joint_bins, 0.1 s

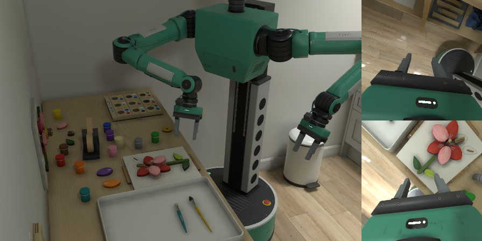R joints 84 9 -101 105 -119 75 77, 505 106 128, 31 14 -94, 42 -91 0, 66. L joints 74 121 -105 133 -101 39 -7, 295 513 123, 39 -14 -91, -34 -94 0, 56. Torso joints 678. Base. Camera 1549 1015 936, -66 -59 -47, -67 74 1

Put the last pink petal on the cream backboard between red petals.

130 137 129 127 131 125 119 152 128 128 128 128 128 128 128 129 128 128 128 128
